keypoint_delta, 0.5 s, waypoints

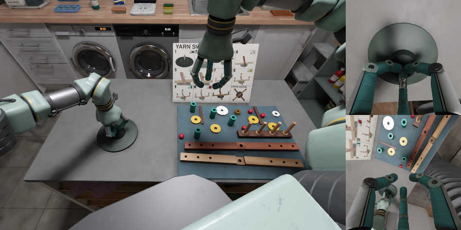R 108 318 395, 0 100 0, -13 0 -99, 30, tips 0 -23 147, 20 12 146, -20 12 146. L -242 591 406, 0 100 -1, 91 0 42, 6, tips 0 10 133, 10 -6 133, -9 -6 133. Base. Head -24 50. Camera 627, 0 77 64, 100 0 0

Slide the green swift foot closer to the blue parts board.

R502499498500501505499501496i500500500m500500500 L589486459504499505495499501t500482484i476514473m523514474 B500500500
